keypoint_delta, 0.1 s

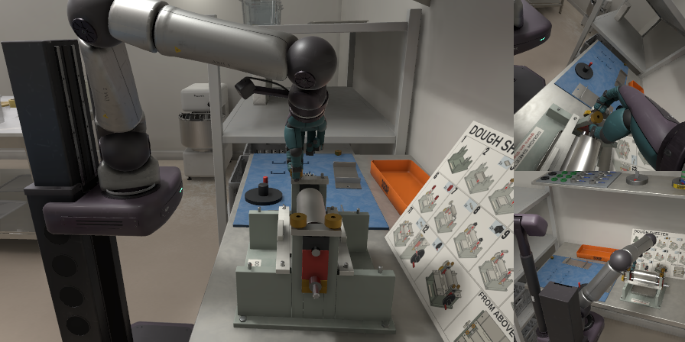R 70 253 700, 0 100 0, 6 0 100, 31, tips 15 24 124, 24 70 125, 7 70 125, -10 40 66, -21 39 59. Base. Camera 439, -1 34 94, 100 2 0

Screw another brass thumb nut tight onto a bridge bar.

R500500500500500504500501495t500501500i500498500m500498500r500500500l501500500 B500500500
